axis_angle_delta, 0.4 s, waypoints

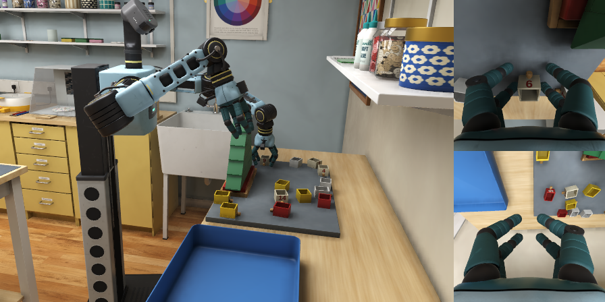R 424 -441 1180, 40 -12 -91, 30 95 0, 22, tips 18 -19 131, 19 20 131, -19 19 131, -19 -19 131. L 573 57 921, 6 22 -97, -96 27 0, 49, tips 19 33 131, 19 -32 131, -19 -26 133, -19 26 133. Base. Camera 322 -1400 1417, 6 95 -30, 100 -5 2

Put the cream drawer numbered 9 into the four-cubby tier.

right position: 0.0 0.0 0.0; gripper: 2.3; ring: 0.0 0.0 0.0
left position: -1.9 1.1 5.2; rotation: 0.01 0.00 -1.00 6.6; gripper: 4.9; thumb: 0.0 0.0 0.0; index: 0.0 0.0 0.0; middle: 0.0 1.3 -0.3; ring: 0.0 -1.2 -0.3
base: -0.1 0.0 0.0
